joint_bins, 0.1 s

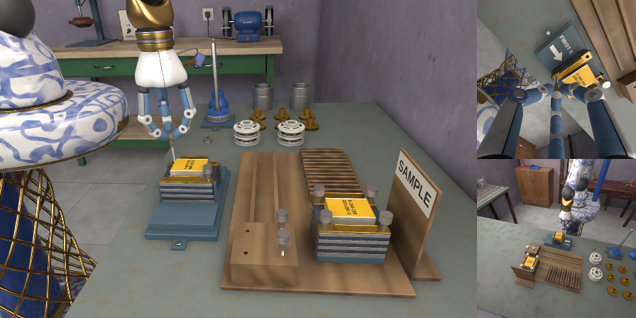R joints -14 18 -26 138 19 27 38, 359 -51 132, 0 1 -100, 40 -92 -1, 11, tips 0 -13 146, 12 7 146, -12 6 146. Torso joints 576. Base. Camera 541 -579 355, -9 88 -47, 100 8 -3

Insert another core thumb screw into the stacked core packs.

139 128 140 128 121 126 91 0 128 128 128 128 128 128 128 129 128 128 128 128 128
